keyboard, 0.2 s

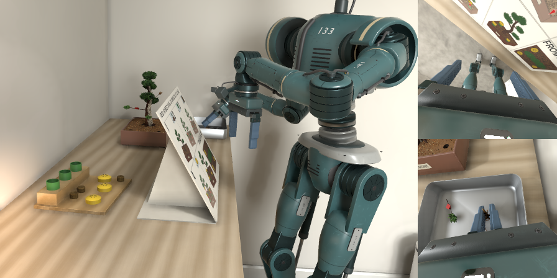R 6 426 1814, -69 71 -12, -17 1 99, 11. L 109 298 1111, 0 100 0, -39 0 92, 110. Base. Camera 1317, 1 26 96, 100 -5 0

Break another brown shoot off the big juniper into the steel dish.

R> f2 x11
